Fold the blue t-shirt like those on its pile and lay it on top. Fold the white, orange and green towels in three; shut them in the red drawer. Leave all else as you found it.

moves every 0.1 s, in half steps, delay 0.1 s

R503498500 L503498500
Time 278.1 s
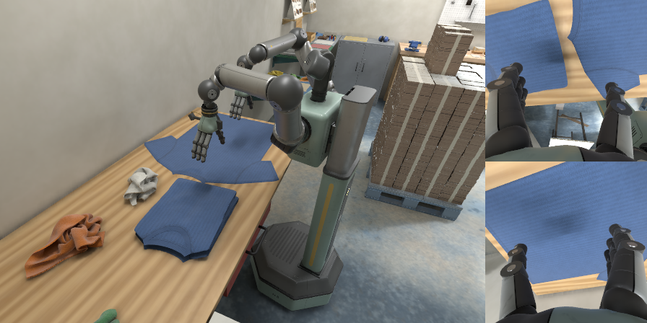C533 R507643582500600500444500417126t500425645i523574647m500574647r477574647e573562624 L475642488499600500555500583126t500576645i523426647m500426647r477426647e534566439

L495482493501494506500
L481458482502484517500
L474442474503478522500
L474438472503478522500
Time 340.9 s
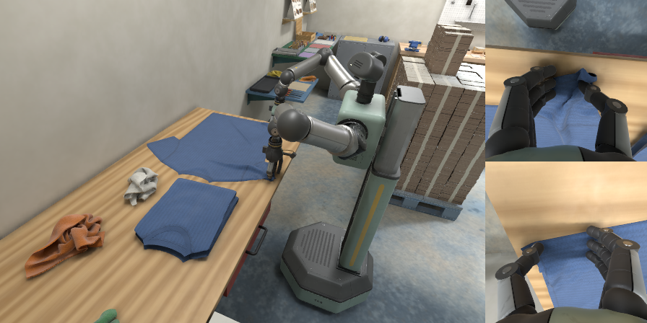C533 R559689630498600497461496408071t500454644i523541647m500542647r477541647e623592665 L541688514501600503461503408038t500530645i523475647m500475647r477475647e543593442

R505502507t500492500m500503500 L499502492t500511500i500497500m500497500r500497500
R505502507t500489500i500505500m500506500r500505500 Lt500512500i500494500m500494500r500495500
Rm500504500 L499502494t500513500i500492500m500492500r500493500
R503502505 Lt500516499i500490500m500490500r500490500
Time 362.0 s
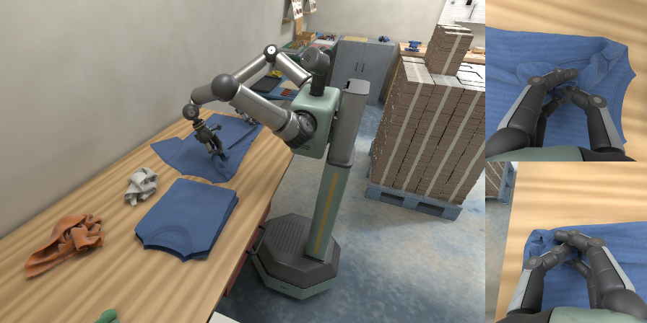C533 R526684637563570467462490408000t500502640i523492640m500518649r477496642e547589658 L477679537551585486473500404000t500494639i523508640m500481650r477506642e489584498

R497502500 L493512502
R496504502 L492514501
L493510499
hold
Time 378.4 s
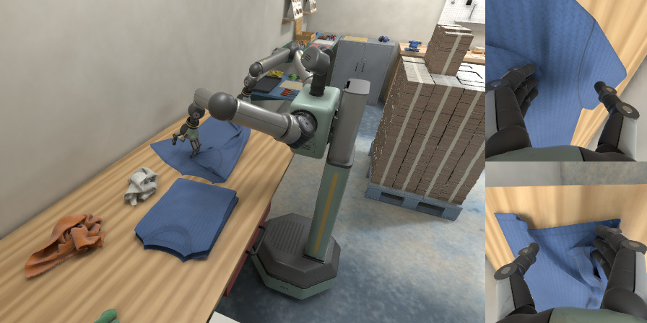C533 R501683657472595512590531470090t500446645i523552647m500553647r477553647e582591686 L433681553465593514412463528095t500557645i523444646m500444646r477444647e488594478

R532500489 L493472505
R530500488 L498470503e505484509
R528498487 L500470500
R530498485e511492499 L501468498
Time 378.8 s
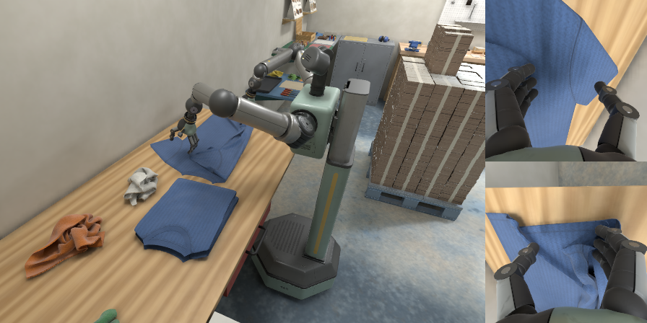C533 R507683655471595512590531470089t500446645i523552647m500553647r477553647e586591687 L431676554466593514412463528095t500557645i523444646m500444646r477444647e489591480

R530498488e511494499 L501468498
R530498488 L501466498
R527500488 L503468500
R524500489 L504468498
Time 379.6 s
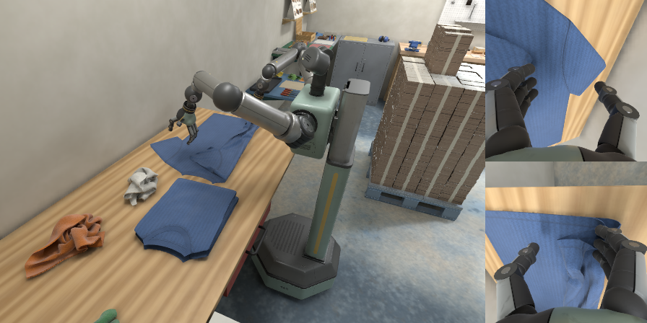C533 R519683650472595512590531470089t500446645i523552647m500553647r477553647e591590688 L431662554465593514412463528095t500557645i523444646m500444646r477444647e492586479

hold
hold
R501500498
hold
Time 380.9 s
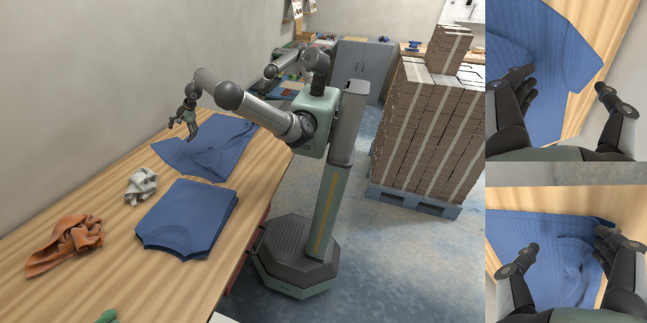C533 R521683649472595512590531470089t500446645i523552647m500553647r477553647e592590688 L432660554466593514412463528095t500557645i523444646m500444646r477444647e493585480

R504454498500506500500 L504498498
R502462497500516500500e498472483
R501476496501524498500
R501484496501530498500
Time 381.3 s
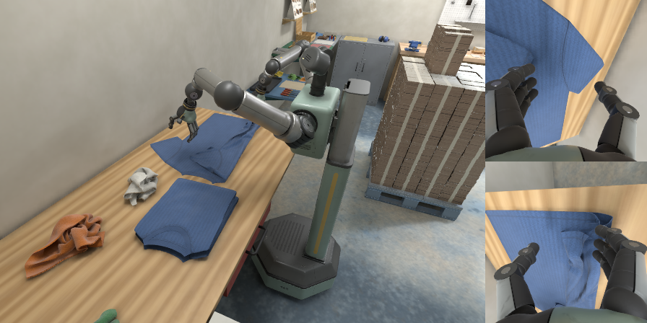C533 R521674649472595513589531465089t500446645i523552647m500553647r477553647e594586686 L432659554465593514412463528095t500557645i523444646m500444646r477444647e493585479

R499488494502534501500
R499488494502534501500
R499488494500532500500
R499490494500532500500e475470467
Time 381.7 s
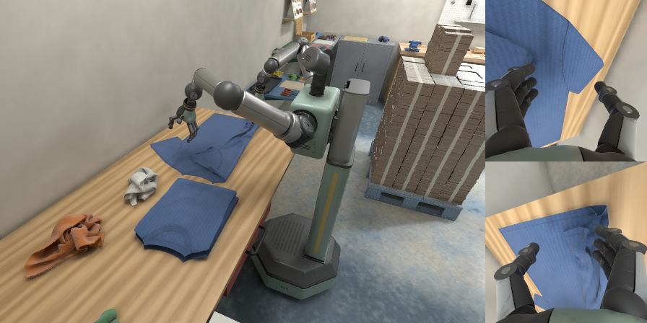C533 R521672648476595520579531447089t500446645i523552647m500553647r477553647e589581682 L432660554466593514412463528095t500557645i523444646m500444646r477444647e493585479

R498492493501532498500e477460458
R499490492501534498500e473468463
R497490490500534500500e471482472
R495492491500532500500e470488473
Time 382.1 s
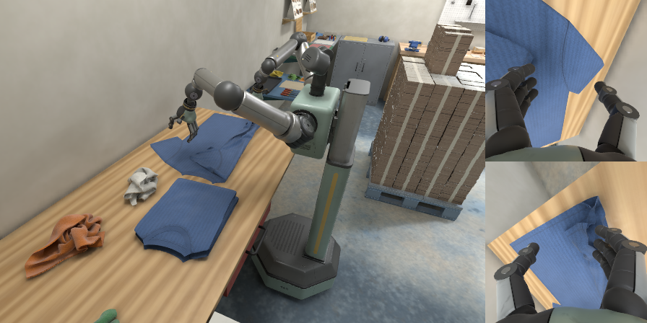C533 R520669647483595526561530427089t500446645i523552647m500553647r477553647e584574674 L432660553466593514412463528095t500557645i523444646m500444646r477444647e493585479

R495494491500532500500e473482466
R496494489500532500500e476474460
R496492489500534500500e473480463
R496494489501534498500
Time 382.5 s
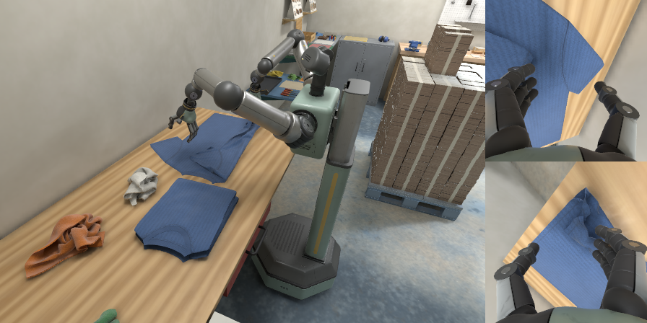C533 R519668645490595529541530414089t500446645i523552647m500553647r477553647e579569667 L432660554466593514412463528095t500557645i523444646m500444646r477444647e493585479

R494496488501532498500
R493496487500532500500e474490469
R493496487500534500500e478484460
R494496485500532500500e476490466
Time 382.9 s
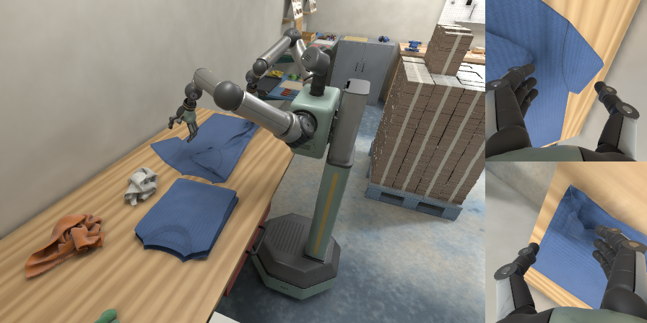C533 R518667642499595531518530407089t500446645i523552647m500553647r477553647e573567660 L432660553466593514412463528095t500557645i523444646m500444646r477444647e493585479

R494496485500532500500e473502476
R491498485500532500500e469506481
R490500487500534500500e468508479
R491498485500530500500e474500474
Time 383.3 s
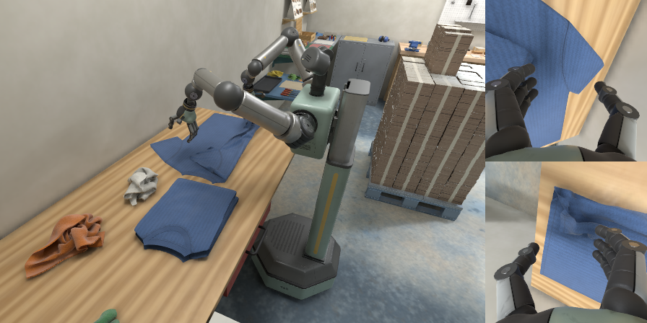C533 R516667639507595530495531405089t500446645i523552647m500553647r477553647e567566654 L432660553466593514412463528095t500557645i523444646m500444646r477444647e493585479

R497498490500518500500e485498480
R501498496500506500500
hold
hold
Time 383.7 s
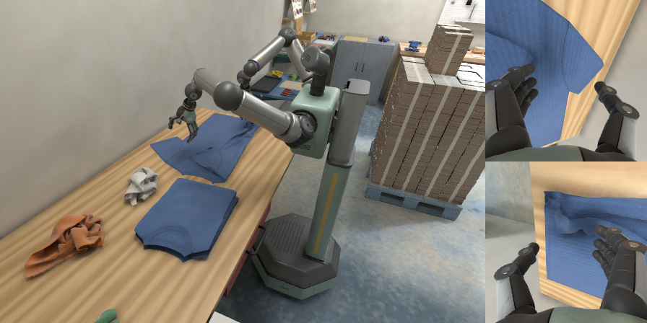C533 R514667636512595529481531407089t500446645i523552647m500553647r477553647e564566651 L432660553466593514412463528095t500557645i523444646m500444646r477444647e493585479

hold
hold
R503498502
hold
R503500502
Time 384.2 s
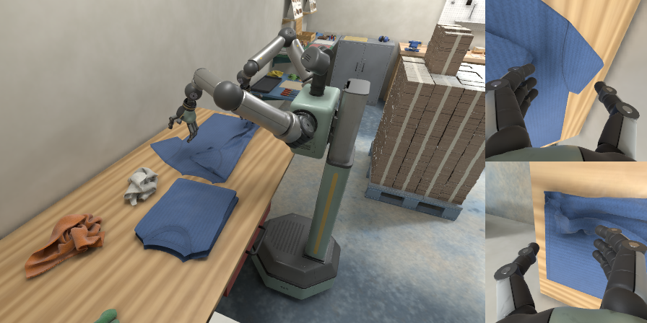C533 R514667637512595529481531407089t500446645i523552647m500553647r477553647e564566651 L432660553466593514412463528095t500557645i523444646m500444646r477444647e493585479

hold
hold
hold
R504498498499486502500
R505498497499472502500
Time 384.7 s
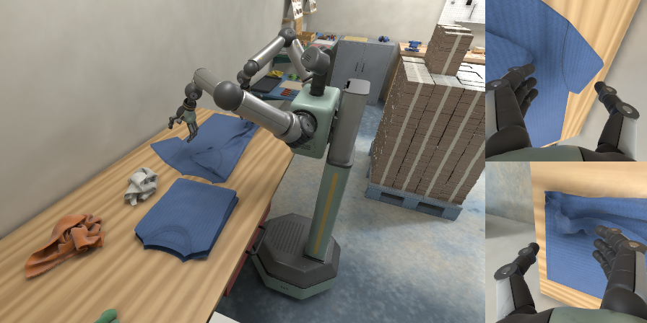C533 R514667637512595529481531407089t500446645i523552647m500553647r477553647e564566651 L432660553466593514412463528095t500557645i523444646m500444646r477444647e493585479

R505498497499466502500
R504500495500466503500
R504500495499466502500
R505500497499466502500e516494505
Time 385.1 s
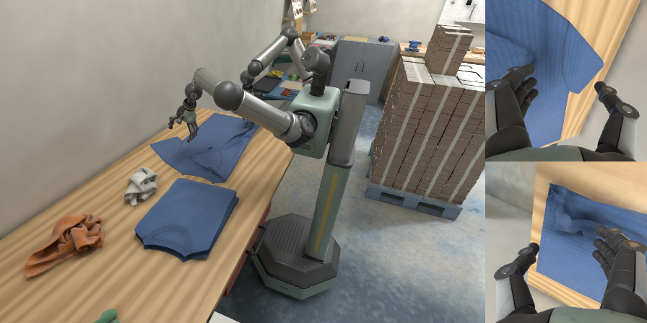C533 R514667636503595530503530405089t500446645i523552647m500553647r477553647e568565653 L432660553466593514412463528095t500557645i523444646m500444646r477444647e493585479

R507502498499466502500
R507502498499466502500
R505502497499466502500
R504502498499466502500
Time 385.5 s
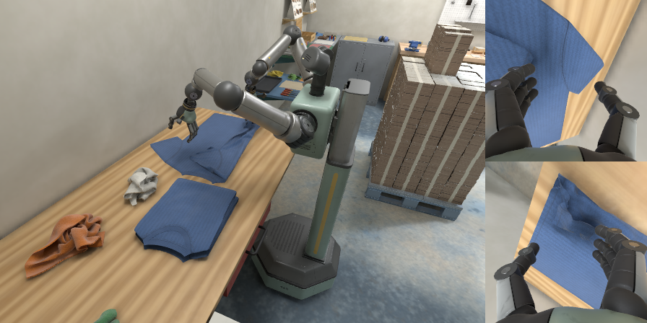C533 R515668635495595529527530408089t500446645i523552647m500553647r477553647e572564655 L432660553466593514412463528095t500557645i523444646m500444646r477444647e493585479

R504502498499466502500
R506504499499466502500
R506504499500468503500e509520533
R506504499500468503500
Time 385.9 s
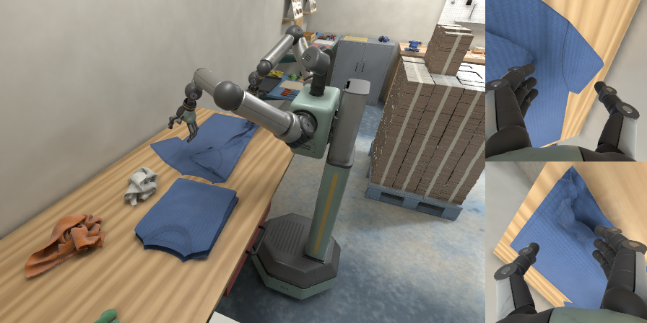C533 R515668635486596526550530419089t500446645i523552647m500553647r477553647e576564659 L432660553466593514412463528095t500557645i523444646m500444646r477444647e493585479

R504504501499466502500
R506504499499466502500
R504506498499468502500
R504506498499466502500e512522530
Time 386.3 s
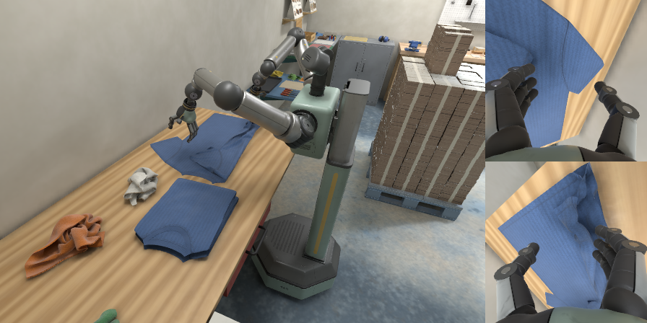C533 R516669635479595522566530432089t500446645i523552647m500553647r477553647e580568666 L432660553466593514412463528095t500557645i523444646m500444646r477444647e493585479

R504506501499466502500e510534542
R504508501499468502500
R503512500499474502500
R503518500500480500500
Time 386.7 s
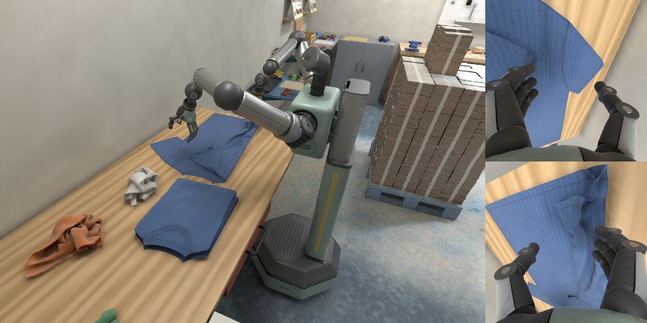C533 R516671634473595515583531453089t500446645i523552647m500553647r477553647e583573673 L432660554466593514412463528095t500557645i523444646m500444646r477444647e493585479

R504524501
R504528501500498500500
R503530500
R502530501
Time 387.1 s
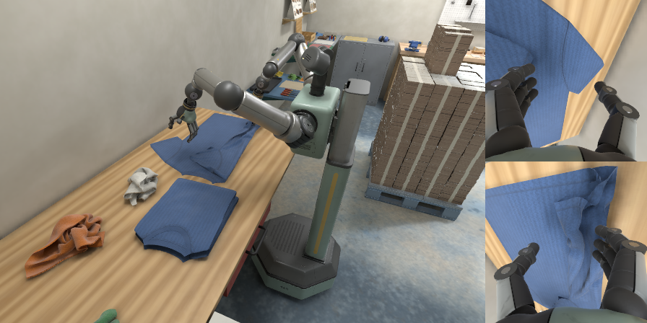C533 R516676635472595512587531461089t500446645i523552647m500553647r477553647e582576676 L432660553466593514412463528095t500557645i523444646m500444646r477444647e493585479

R497522507
R490514512
R483506515
R478500518
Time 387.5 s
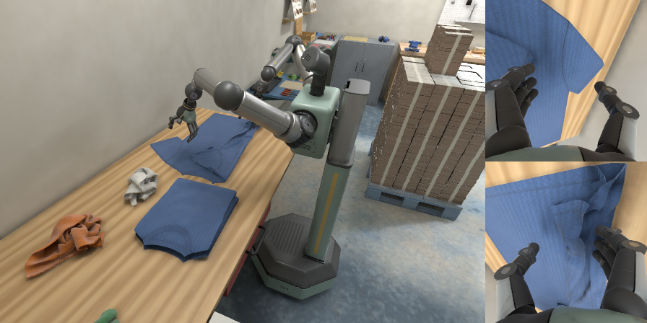C533 R515682636472595512587531460089t500446645i523552647m500553647r477553647e579580677 L432660553466593514412463528095t500557645i523444646m500444646r477444647e493585479

R475498518
R475498518e492526514
R475498518
R479500517
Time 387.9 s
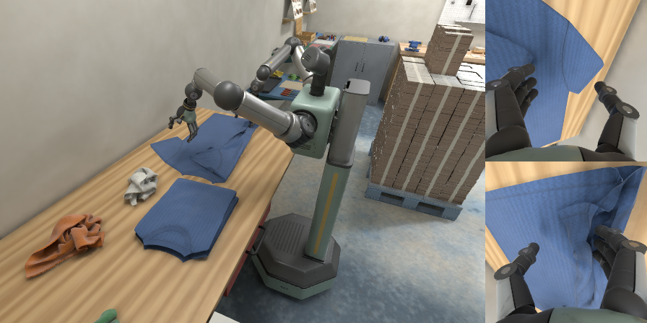C533 R509682640472595512587531460089t500446645i523553647m500553647r477553647e578583679 L432660553466593514412463528095t500557645i523444646m500444646r477444647e493585479

R488498511
R498498503
hold
hold
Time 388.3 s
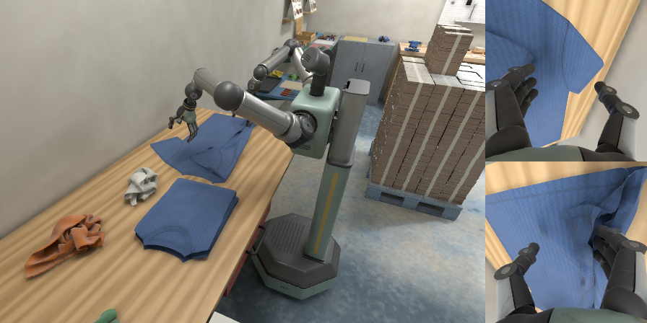C533 R506682643472595512587531460089t500446645i523553647m500553647r477553647e577584680 L432660553466593514412463528095t500557645i523444646m500444646r477444647e493585479

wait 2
R507492501498500493500t500502500
R513484503494500485500t500508500i500497500m500497500r500498500
R513484506491500480500t500503500i500499500m500499500r500499500
R514488508490500477500t500504500i500496500m500496500r500496500
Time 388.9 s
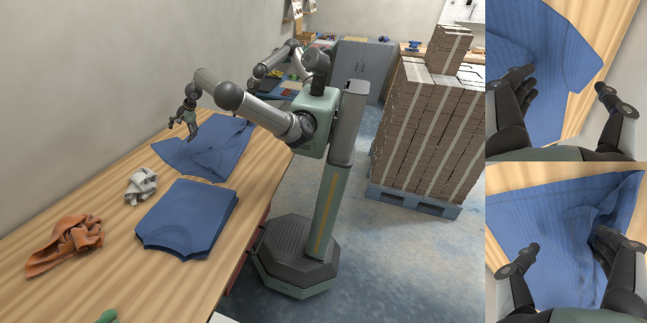C533 R507681643477597510588525460087t500448645i523552647m500552647r477553647e578584680 L432660553466593514412463528095t500557645i523444646m500444646r477444647e493585479

R513496513490500477500i500495500m500495500r500495500
R510502516490500477500
R509508517492500478500i500495500m500495500r500495500
R506512515492500481500t500502500i500495500m500495500r500495500
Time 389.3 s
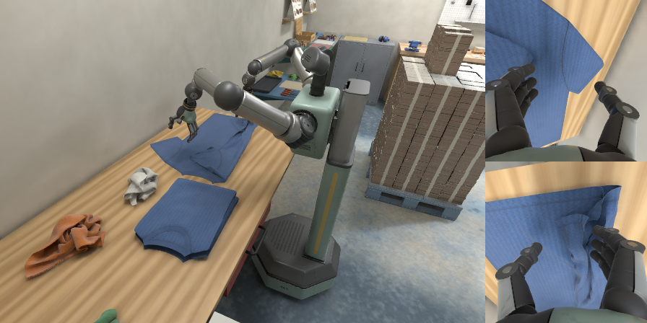C533 R510680646495600502591506459079t500451645i523548647m500548647r477548647e576584679 L432660553466593514412463528095t500557645i523444646m500444646r477444647e493585479

R503514510492500484500i500495500m500495500r500495500
R502518507494500488500t500503500i500497500
R500520503498500493500t500503500
R499518502t500503500
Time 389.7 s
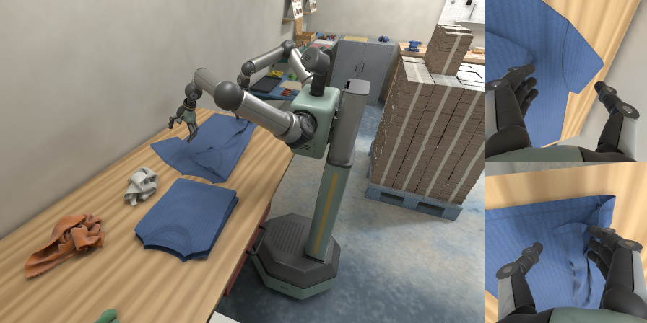C533 R511683648507600497591492459073t500452645i523543647m500543647r477543647e572587678 L432660554466593514412463528095t500557645i523444646m500444646r477444647e493585479

R499510502t500503500i500497500m500497500r500498500
R502502501t500511499i500493500m500493500r500493500
Rt500502500i500500499m500501500r500499500
Ri500502500m500502500r500501500
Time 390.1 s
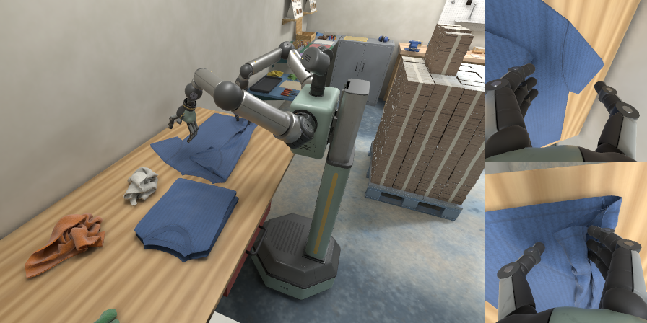C533 R510686649508600497591491459066t500457645i523540647m500540647r477541647e570588678 L432660553466593514412463528095t500557645i523444646m500444646r477444647e493585479

hold
hold
hold
R503502502
R505504504
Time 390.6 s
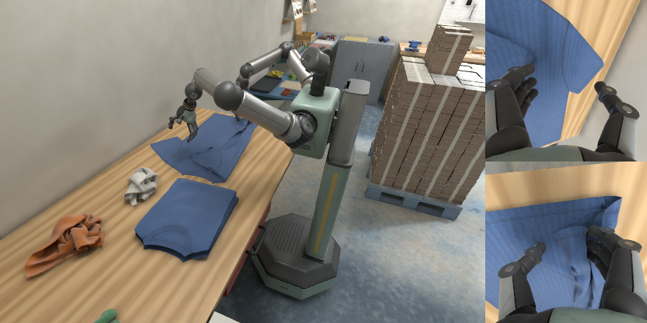C533 R510686649508600497591491459067t500457645i523542647m500541647r477541647e570588678 L432660553466593514412463528095t500557645i523444646m500444646r477444647e493585479

hold
hold
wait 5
R504498498t500501500i500499500m500499500r500499500
R505500497t500507499i500497500m500497500r500497500
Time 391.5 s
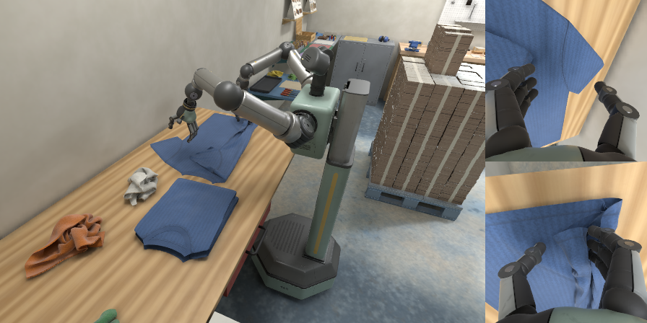C533 R511687649508600497591491459067t500457645i523542647m500541647r477541647e570588679 L432660553466593514412463528095t500557645i523444646m500444646r477444647e493585479

Rt500501500i500499500m500499500r500499500
R504498498t500504500i500496500m500496500r500496500
R507498498498500499500t500503500i500495500m500495500r500495500e497494495
R507498498t500505500
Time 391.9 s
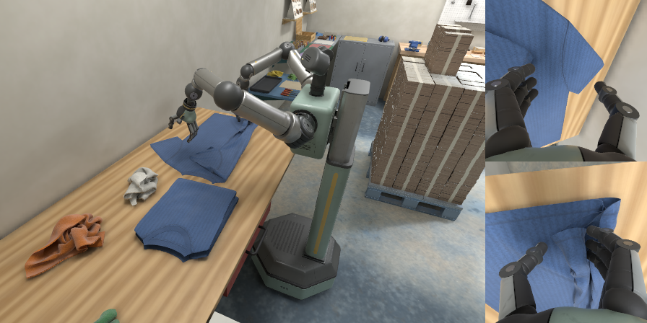C533 R511687649508600497591491459061t500460645i523539647m500539647r477539647e570588679 L432660554466593514412463528095t500557645i523444646m500444646r477444647e493585479

R507498498t500505500i500495500m500495500r500495500
R505498497500500500500i500498500m500498500r500498500
R504498498t500515497i500492499m500492499r500492499
R504500498t500502500i500497500m500497500r500497500
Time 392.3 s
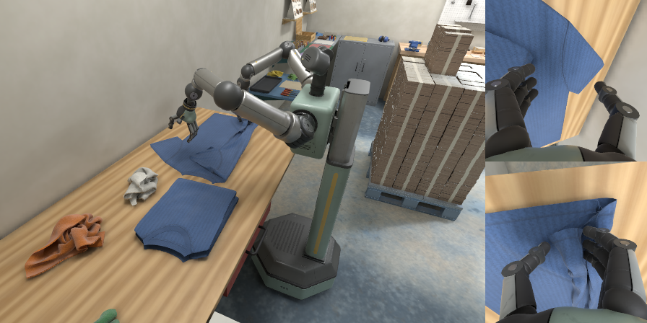C533 R512687648509600496591490459051t500465645i523535647m500534647r477534647e571588679 L432660553466593514412463528095t500557645i523444646m500444646r477444647e493585479

R507500498500500497500t500504500i500495500m500495500r500495500
R507498498t500502500i500498500m500498500r500498500
R507498498t500514497i500493499m500493499r500493499
Rt500502500i500498500m500498500r500498500
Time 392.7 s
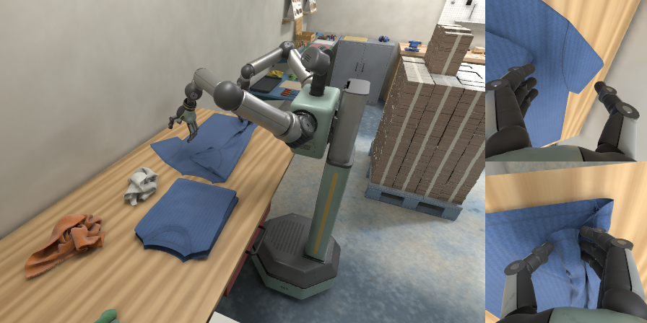C533 R513687648510599496591489459040t500471644i523529646m500529646r477529647e571587678 L432660553466593514412463528095t500557645i523444646m500444646r477444647e493585479

R505498497t500502501i500496500m500496500r500495500
R505498497t500500502i500496501m500496501r500496501
R507500498t500502501
R506500499498500499500t500504500i500495500m500496500r500495500
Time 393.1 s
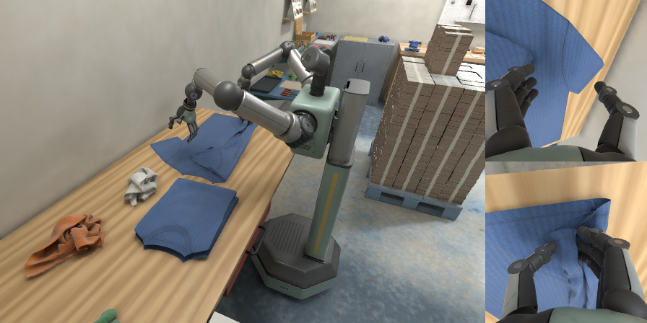C533 R514687647510599496591489459031t500476645i523525647m500524647r477524647e571587679 L432660553466593514412463528095t500557645i523444646m500444646r477444647e493585479

R506498499t500504500i500495500m500495500r500494500
R507498498t500505500i500494500m500495500r500494500
Rt500505500i500495500m500495500r500494500
R505498497t500505500i500495500m500495500r500495500
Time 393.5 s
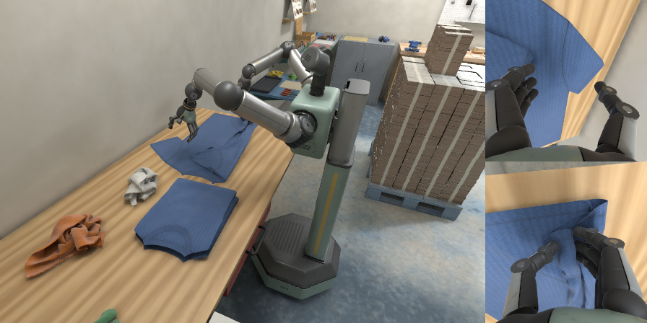C533 R515687647511599495591488459021t500480645i523519647m500519647r477518647e572588679 L432660554466593514412463528095t500557645i523444646m500444646r477444647e493585479

R507500498500500497500t500505500i500495500m500495500r500495500
R507500498t500510496i500494498m500495498r500494498
Rt500521490i500488495m500488495r500488495
R505498497t500530483i500483493m500483493r500483493
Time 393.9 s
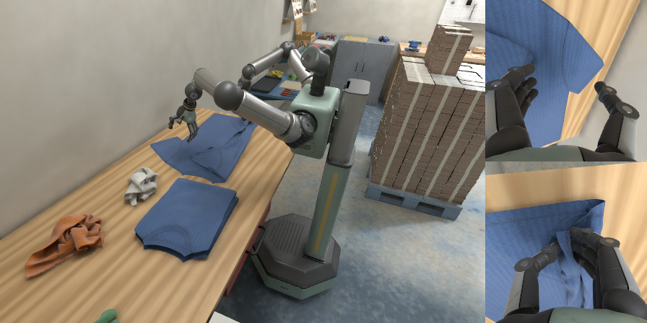C533 R516687647512599495590487459009t500487644i523513646m500514646r477512646e571588679 L432660553466593514412463528095t500557645i523444646m500444646r477444647e493585479

Rt500524486r500486494
hold
Rt500518489i500494498m500481493r500495498
hold
